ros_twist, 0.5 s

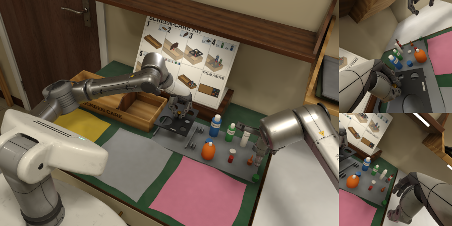R 519 -371 182, 0 0 -100, 99 -17 0, 45, tips 14 20 134, 26 81 135, 6 81 135, -11 43 71. L 667 -53 101, 0 0 -100, -50 87 0, 3, tips 17 -41 134, 26 -57 136, 7 -62 135, -11 -47 60. Base. Camera -114 -281 800, 72 24 -65, 39 -92 9

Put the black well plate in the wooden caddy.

right_twist: {linear: {x: 0.000, y: 0.000, z: 0.000}, angular: {x: 0.00, y: 0.00, z: 0.00}}
right_gripper: {position: 0.046}
right_thumb: {thumb_x: 0.000, thumb_y: 0.000, thumb_z: 0.000}
right_index: {index_x: 0.000, index_y: 0.000, index_z: 0.000}
right_middle: {middle_x: 0.000, middle_y: 0.000, middle_z: 0.000}
right_ring: {ring_x: 0.000, ring_y: 0.000, ring_z: 0.000}
left_twist: {linear: {x: 0.005, y: 0.031, z: 0.001}, angular: {x: -0.02, y: 0.00, z: -0.02}}
left_gripper: {position: 0.000}
left_thumb: {thumb_x: -0.002, thumb_y: 0.000, thumb_z: 0.000}
left_index: {index_x: 0.000, index_y: 0.000, index_z: 0.000}
left_middle: {middle_x: 0.000, middle_y: 0.000, middle_z: 0.000}
left_ring: {ring_x: 0.000, ring_y: 0.000, ring_z: 0.000}
cmd_vel: {linear: {x: 0.000, y: 0.000}, angular: {z: 0.000}}
